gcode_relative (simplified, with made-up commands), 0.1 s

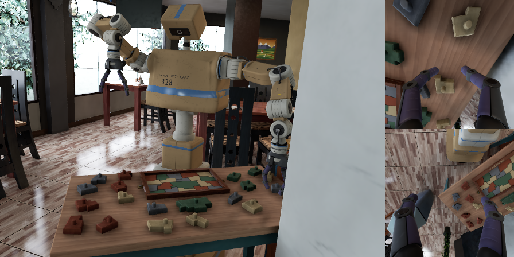R 359 -196 1089, 0 0 -100, 0 100 0, 126, tips 0 -74 146, 0 74 147. L 373 563 790, 1 0 -100, 50 87 0, 45, tips 0 31 146, 0 -30 147. Base. Camera 1466 684 1261, -89 -38 -23, -41 91 5

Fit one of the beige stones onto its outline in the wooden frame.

T2 G91 G1 X2.7 Y-2.5 Z3.9 A-0.1 B0.0 C0.5 S45.3
